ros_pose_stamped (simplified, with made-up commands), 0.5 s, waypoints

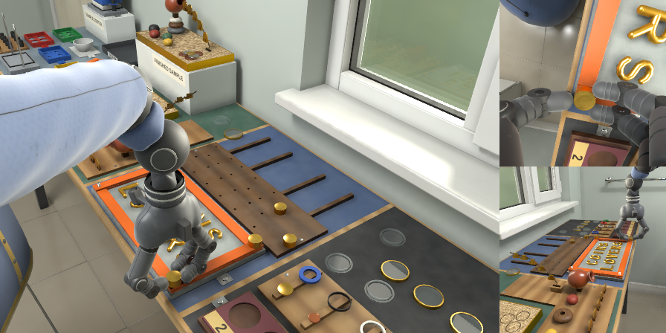R 513 -105 16, -1 0 -100, 73 68 -1, 20, tips 0 -23 158, 15 20 160, -15 19 160. Base. Camera 596 -680 623, 6 83 -55, 100 -6 2
pose: {position: {x: 0.5133, y: -0.1050, z: 0.0163}, orientation: {x: -0.401, y: -0.916, z: 0.003, w: 0.002}}
gripper: {position: 0.0202}
thumb: {thumb_x: 0.0000, thumb_y: -0.0231, thumb_z: 0.1583}
index: {index_x: 0.0152, index_y: 0.0203, index_z: 0.1605}
middle: {middle_x: -0.0152, middle_y: 0.0190, middle_z: 0.1601}
base: {forward: 0.0000, left: 0.0000, turn_left: 0.000}

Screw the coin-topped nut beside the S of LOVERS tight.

pose: {position: {x: 0.5149, y: -0.1048, z: 0.0180}, orientation: {x: 0.066, y: -0.998, z: 0.002, w: 0.002}}
gripper: {position: 0.0245}
thumb: {thumb_x: 0.0000, thumb_y: -0.0243, thumb_z: 0.1583}
index: {index_x: 0.0152, index_y: 0.0224, index_z: 0.1605}
middle: {middle_x: -0.0152, middle_y: 0.0227, middle_z: 0.1601}
base: {forward: 0.0001, left: 0.0000, turn_left: 0.000}
